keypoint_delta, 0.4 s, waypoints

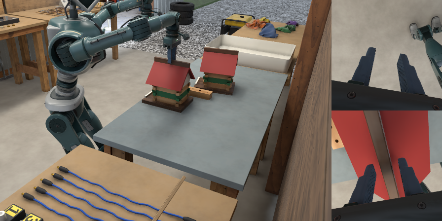R 48 491 1500, 1 100 -1, -45 0 -89, 35. L -105 454 1853, -1 100 0, -45 0 -89, 35. Base. Camera 736, 2 47 89, 100 -4 0

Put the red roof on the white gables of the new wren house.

R460446519501501500501501500 L500500500 B500500500
